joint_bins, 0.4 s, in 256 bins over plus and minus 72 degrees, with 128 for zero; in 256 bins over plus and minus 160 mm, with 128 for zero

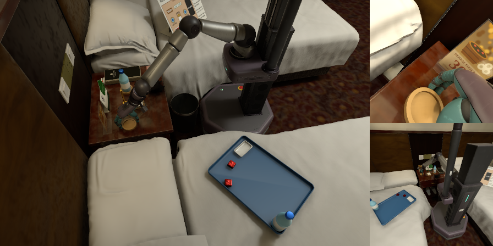R joints -19 68 14 58 -43 21 38, 715 316 574, 1 0 -100, 95 31 1, 76, tips 16 0 124, 24 91 125, 6 90 125, -10 43 56, -22 42 51. Torso joints 431. Base. Camera 476 1063 1546, -5 -59 -80, -100 10 -1

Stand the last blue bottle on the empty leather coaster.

128 126 129 129 129 129 127 240 127 127 128 128 130 128 128 132 128 128 127 133 128 127 133 128 128 128 128
